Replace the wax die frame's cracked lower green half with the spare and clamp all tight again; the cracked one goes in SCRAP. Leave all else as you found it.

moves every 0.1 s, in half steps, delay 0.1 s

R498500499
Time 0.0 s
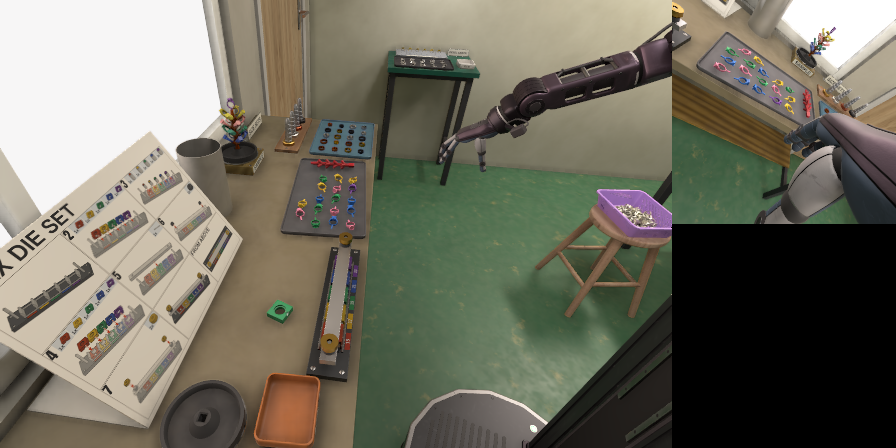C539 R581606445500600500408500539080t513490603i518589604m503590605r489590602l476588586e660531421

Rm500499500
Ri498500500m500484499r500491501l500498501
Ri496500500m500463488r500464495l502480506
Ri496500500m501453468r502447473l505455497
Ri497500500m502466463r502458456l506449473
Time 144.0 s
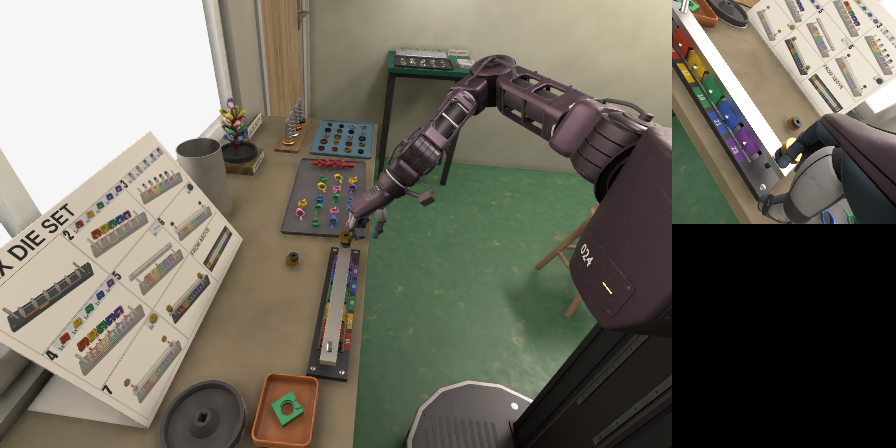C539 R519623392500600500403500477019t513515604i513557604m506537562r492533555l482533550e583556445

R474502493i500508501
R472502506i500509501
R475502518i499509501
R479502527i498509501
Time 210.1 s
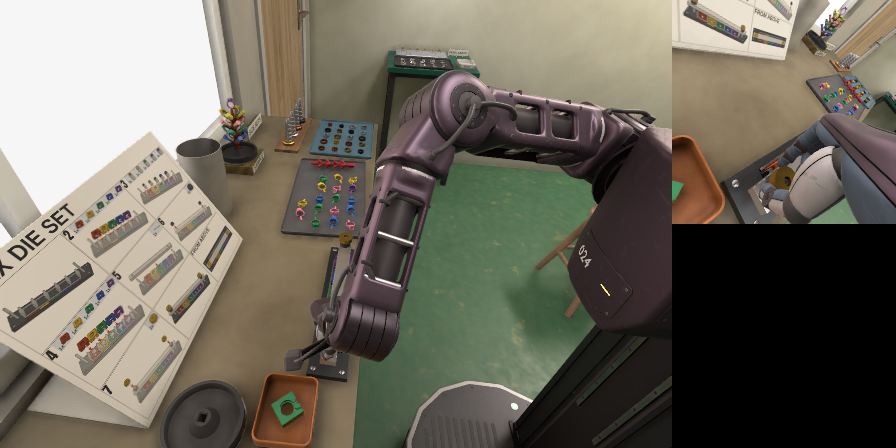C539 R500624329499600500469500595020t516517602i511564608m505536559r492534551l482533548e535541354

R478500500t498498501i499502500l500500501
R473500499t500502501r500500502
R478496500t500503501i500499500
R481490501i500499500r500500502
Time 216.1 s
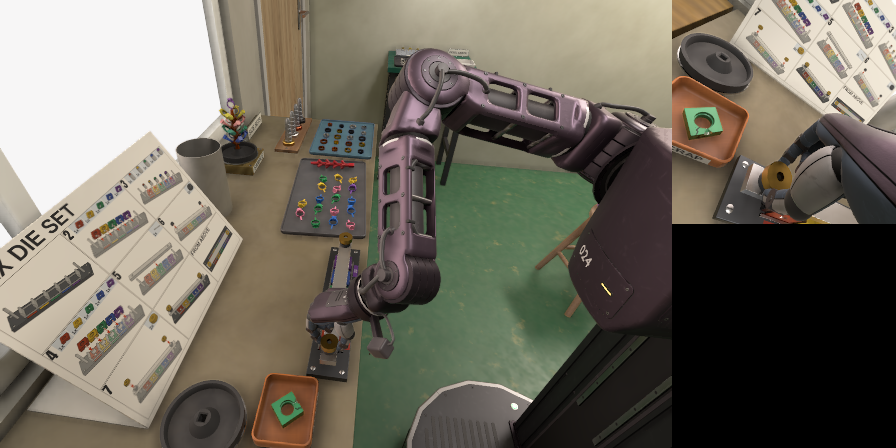C539 R501624330500600499407501538012t511521604i513554605m505537560r492534553l482533548e533540376

R504500500502552501500t506531487m500500497r500500498l500500498
R504498500500554500500t509531487r500500498l500500498
R504498500500554500500e502500458
R506500501500554500500t513530488m500500498r500500498l500500498e506488446
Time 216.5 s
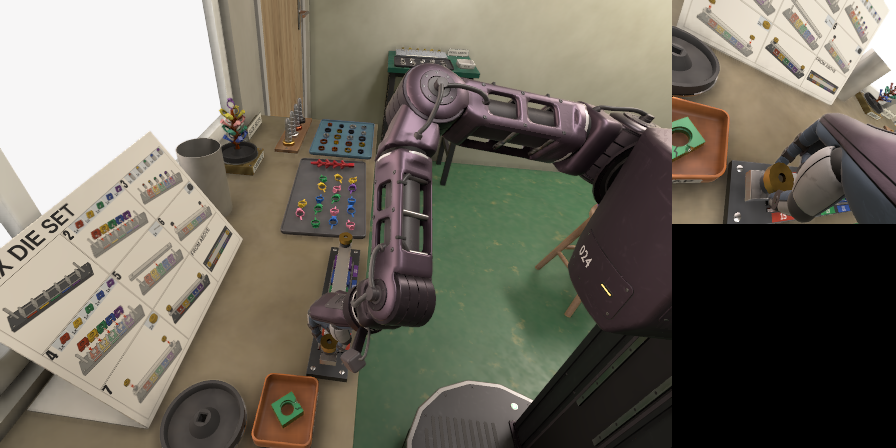C539 R501624329500600499429501570010t504522603i515554605m505537557r492534551l482533546e532543368

R507498499502550501500t515530488m500500498r500500498e508484446
R504498500500484500500t518530487m500500498r500500498l500501498e497508519
hold
Rt520530487m500501498r500501499
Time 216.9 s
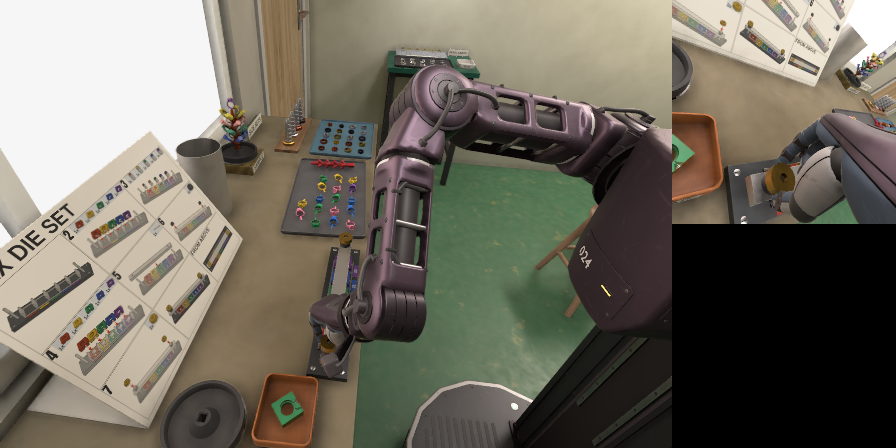C539 R501624330500600499430500571011t505522603i515554605m505537554r492534549l482534544e532543368

R503498499
hold
Rt510518495i501482494
Rt501502500i500498500m500499501
Rt500498500i500502500
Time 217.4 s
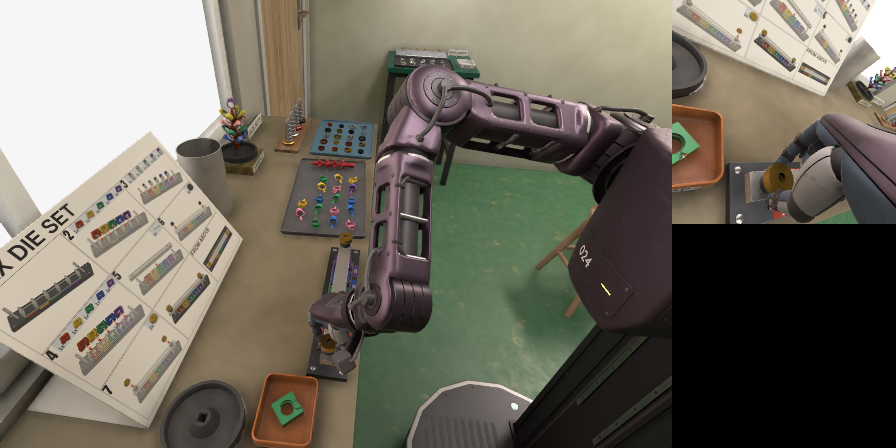C539 R501624329500600499429500571012t506521604i514555606m505538553r492534548l482534543e532543368

Rt501496500i501503500
R503494499500498500500t503491500i500508500m500500502r500500502l500500501
R503482499500490500500t505486500i499516499m500500505r500498503l500500503
R503468499500482500500t504490500i498513499m500500505r500499505l500499502
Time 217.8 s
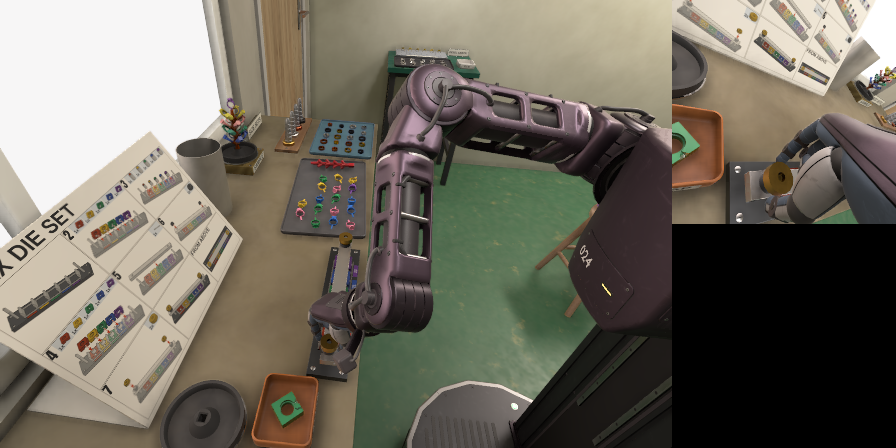C539 R501624329500600499429500570022t507515604i515562606m505537555r492534549l482534544e532543368

R503454499500472500500t503495501i498506500m500500505r500500503l500499504
R513446498500466500500t502500501i499500500m500500504r500500502e517440523
R524438497500462500500r500500502l500500503e527420517
R541432495500462500500t502501500e533416515
